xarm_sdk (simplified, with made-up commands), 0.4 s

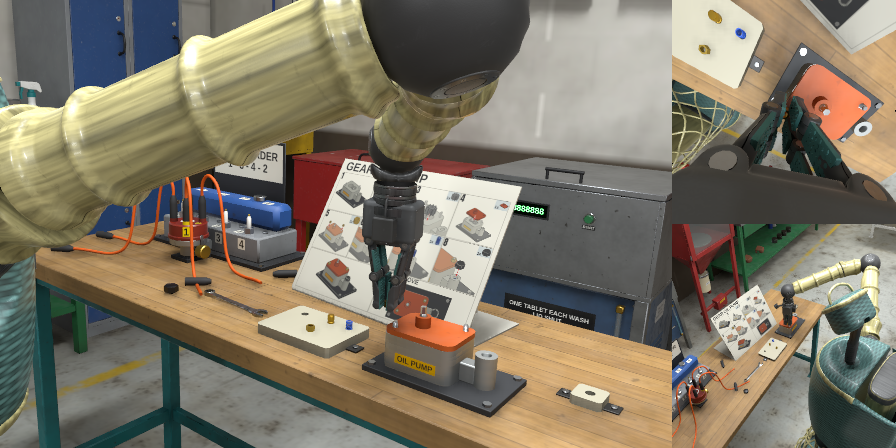R 620 -316 119, 0 1 -100, 41 -91 -1, 8. Camera -68 -945 447, 66 72 -23, 74 -67 3
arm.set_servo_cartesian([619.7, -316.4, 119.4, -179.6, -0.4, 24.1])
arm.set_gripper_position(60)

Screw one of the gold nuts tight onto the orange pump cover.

arm.set_servo_cartesian([621.5, -331.8, 106.4, -180.0, -0.2, 26.9])
arm.set_gripper_position(3)
